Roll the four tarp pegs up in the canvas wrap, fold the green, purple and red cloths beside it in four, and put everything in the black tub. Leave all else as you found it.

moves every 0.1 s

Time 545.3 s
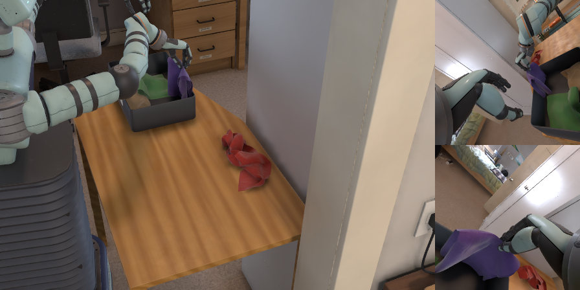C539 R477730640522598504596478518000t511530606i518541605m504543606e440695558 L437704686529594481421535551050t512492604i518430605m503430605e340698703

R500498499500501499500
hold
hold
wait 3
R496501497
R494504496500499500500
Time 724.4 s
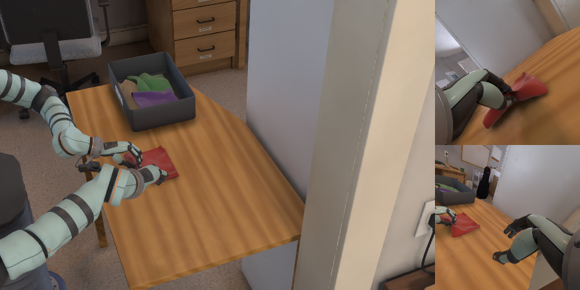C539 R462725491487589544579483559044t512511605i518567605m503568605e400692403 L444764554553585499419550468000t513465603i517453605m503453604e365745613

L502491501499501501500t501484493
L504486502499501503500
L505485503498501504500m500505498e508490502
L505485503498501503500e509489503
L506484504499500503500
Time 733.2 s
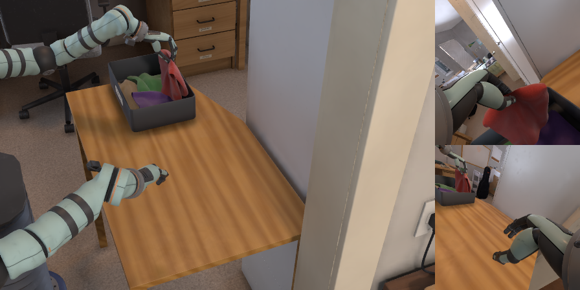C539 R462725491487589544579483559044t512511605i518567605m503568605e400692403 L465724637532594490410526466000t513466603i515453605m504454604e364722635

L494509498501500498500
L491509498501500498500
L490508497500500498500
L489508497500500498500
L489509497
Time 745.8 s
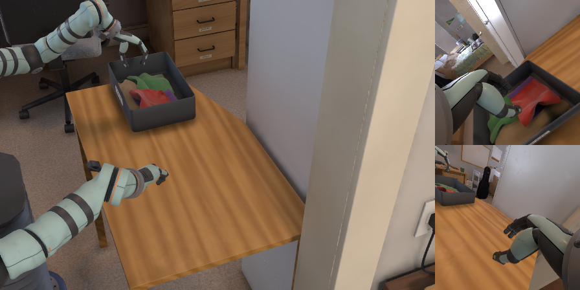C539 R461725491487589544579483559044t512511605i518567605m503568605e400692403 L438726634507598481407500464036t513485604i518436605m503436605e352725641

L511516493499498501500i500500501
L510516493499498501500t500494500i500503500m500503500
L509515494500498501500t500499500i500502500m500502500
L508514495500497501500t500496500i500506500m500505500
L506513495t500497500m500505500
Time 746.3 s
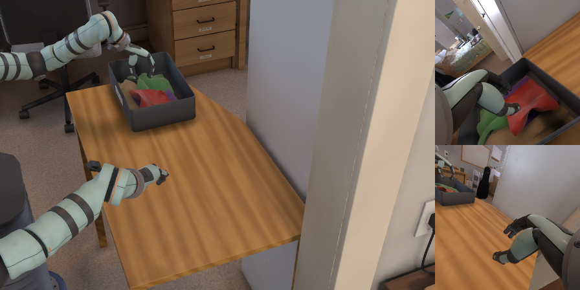C539 R462725491487589544579483559044t512511605i518567605m503568605e400692403 L444735630505598480408497460029t513481604i518439605m503439605e356729637

L505513496499498501500i500505500m500505500
L503513497499497501500t500496500i500506500m500505500
L502512497500498501500t500496500m500505500e504508493
L501511498500499500500t500496500
L500510499500499500500t500498500m500501500
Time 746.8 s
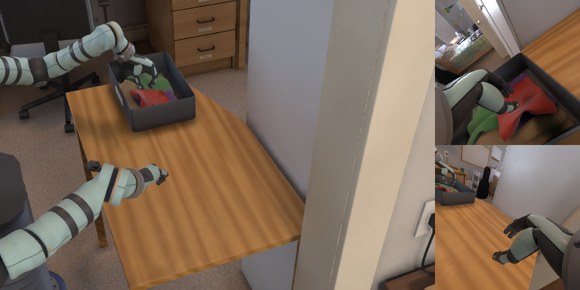C539 R462725491487589544579483559044t512511605i518567605m503568605e400692403 L446743629504598479410495457016t513476604i518447606m503447605e357733634

L499510499500499500500t500495499i500505499m500502499
L499510499500499500500t500499500i500501500m500501500
L499508499t500497499i500502499m500502499
L499507499500499500500t499500500i500498500m500499500
L498507499
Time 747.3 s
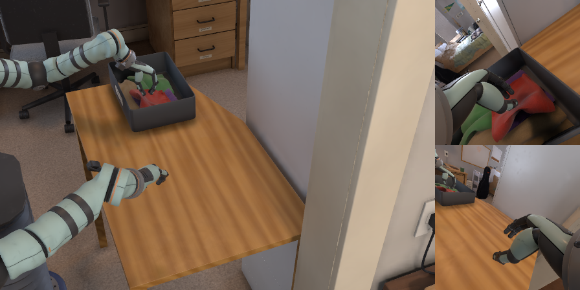C539 R462725491487589544579483559044t512511605i518567605m503568605e400692403 L447749628504598479411494456011t513472604i518450605m503449605e356735633

L497506500m500499501
L497505500t500501501
L497504499
L496504499
L496504499
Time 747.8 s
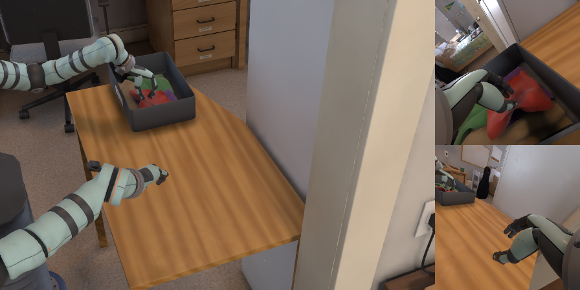C539 R462725491487589544579483559044t512511605i518567605m503568605e400692403 L446752628504598479411494455013t512474605i518448605m503448606e354737632

L496503499
L497503499
L497503500
L497503500
L496503499
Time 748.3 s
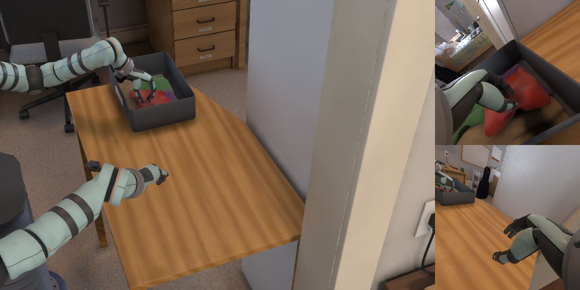C539 R462725491487589544579483559044t512511605i518567605m503568605e400692403 L444755627504598479411495455013t513474605i518448605m503448606e353739632

L496503499
L497502500
L497502500
hold
hold
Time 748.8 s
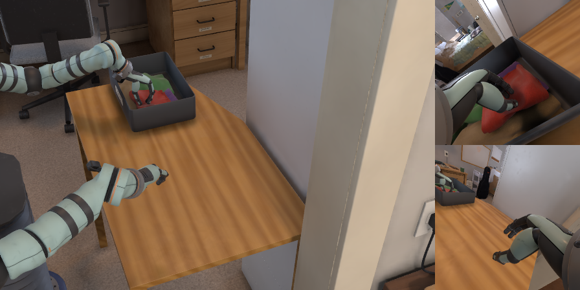C539 R462725491487589544579483559044t512511605i518567605m503568605e400692403 L443757627504598479411495455013t513474605i518448605m503448605e351740632

hold
L499496500
L499494500t500501500i500499501m500499500
L499492500
L499490500i500499500
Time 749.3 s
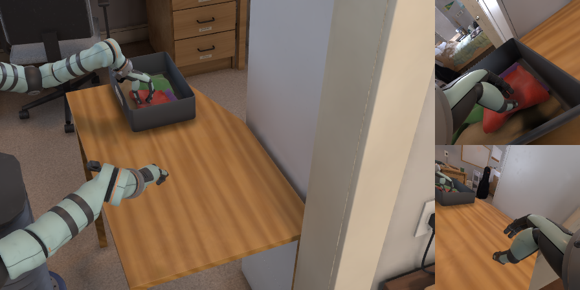C539 R462725491487589544579483559044t512511605i518567605m503568605e400692403 L443755627504598479411494455015t512474605i518447606m503447606e352739632

L499488501m500499500
L499487501t500501500i500498500m500499500
L498485502t500502500m500498500
L498483503i500498500
L498480504t500503500i500497500m500497500
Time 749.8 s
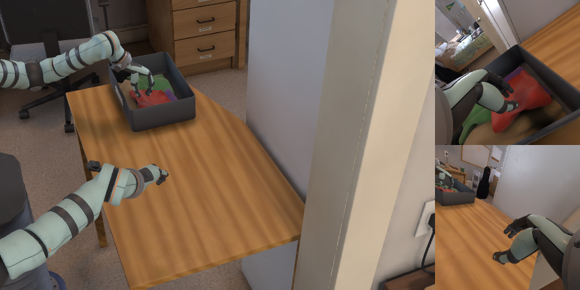C539 R462725491487589544579483559044t512511605i518567605m503568605e400692403 L443748628504598479411495455018t512476605i518445606m503445606e353736634

L497478506t500501500i500499500m500499500
L496477507t500503500i500497500m500497500
L496478508t500502500i500499500m500499500
L494478511t501504500i500496500m500496500
L492478513500499500500t501501500i500499500m500499500
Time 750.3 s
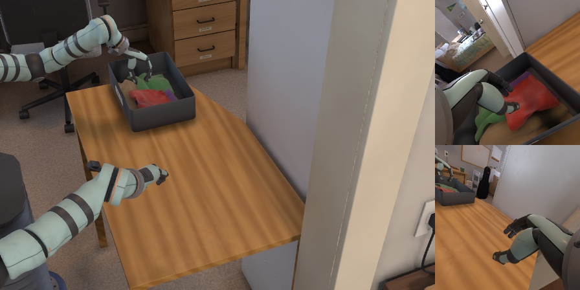C539 R462725491487589544579483559044t512511605i518567605m503568605e400692403 L442737632504598479411495455025t512479605i518442606m503442606e354729638

L489479516t500504500i500496500m500496500e497491506
L486479520500499500500t500501500i500499500m500499500e495491507
L484480522500499500500t500505500i500496500m500496500
L484481522500499500500t500501500i500499500m500499500
L484484522500498500500t500505500i500495500m500495500
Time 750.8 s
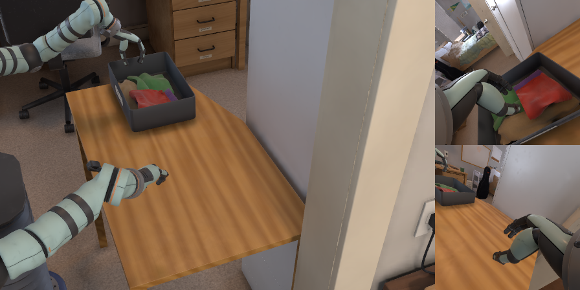C539 R462725491487589544579483559044t512511605i518567605m503568605e400692403 L435726643505598479412495454033t513483605i518438606m503438606e350724643

L484487522t500501500i500499500m500499500
L484489520500499500500t500505500i500496500m500496500
L485491519500498500500t500501500i500499500m500499500
L485493519500497500500t500504500i500496500m500496500e492498504
L485493519t500501500i500499500m500499500
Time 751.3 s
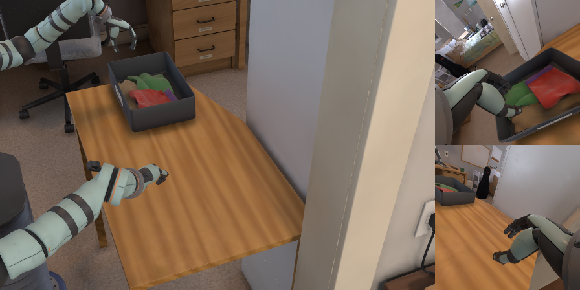C539 R461725491487589544579483559044t512511605i518567605m503568605e400692403 L427721654506598479413495450040t512487605i518434606m503434606e344720647

L484494519500498500500t500504500i500497500m500497500
L484495519501497500500t500502500i500499500m500499500
L484496518t500504500i500497500m500497500
L485497516500498500500
L491497510
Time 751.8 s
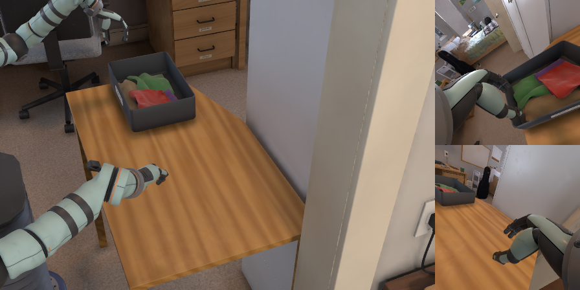C539 R461725491487589544579483559044t512511605i518567605m503568605e400692403 L419720663507598480415495447047t512491605i518431606m503431606e337719649

L496498503
hold
hold
L508503501501500500500t501498500i500502500m500502500
L517508502503500501500t501497500e520506492
